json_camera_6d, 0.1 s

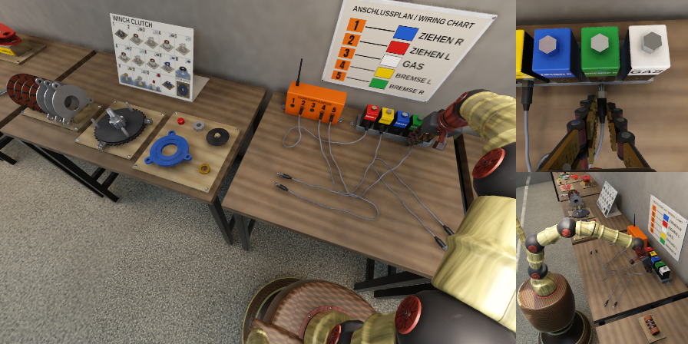R 604 -123 851, 11 19 98, 95 27 -16, 13. Base. Camera 736, 0 -52 -85
{"arm": {"position": [0.604, -0.123, 0.851], "rotation": [0.295, -0.944, 0.148, 0.949, 0.271, -0.160], "gripper": 0.013}, "base": [0.000, 0.000, 0.000]}

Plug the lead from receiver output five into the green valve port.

{"arm": {"position": [0.606, -0.128, 0.855], "rotation": [0.291, -0.946, 0.140, 0.950, 0.268, -0.163], "gripper": 0.000}, "base": [0.000, 0.000, 0.000]}
